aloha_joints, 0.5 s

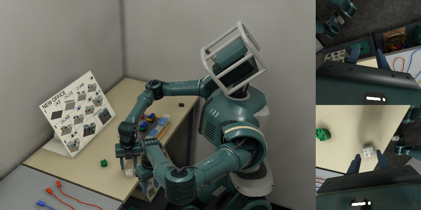R joints 80 17 -94 86 -99 83 -28, 467 -28 50, 0 -1 -100, -99 -14 0, 46. L joints 102 46 -111 123 -90 75 22, 366 161 107, 0 0 -100, 81 58 0, 46. Torso joints 378. Base. Camera 350 1147 1103, -1 -85 -52, -100 1 1
[1.775, 0.799, -1.936, 2.155, -1.576, 1.311, 0.381, 0.42, 1.394, 0.295, -1.634, 1.505, -1.736, 1.453, -0.488, 0.42, 0.378, 0.000, 0.000, 0.000]

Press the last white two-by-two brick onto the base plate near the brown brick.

[1.775, 0.799, -1.936, 2.155, -1.575, 1.311, 0.381, 0.42, 1.372, 0.291, -1.646, 1.495, -1.757, 1.429, -0.488, 0.42, 0.377, 0.000, 0.000, 0.000]
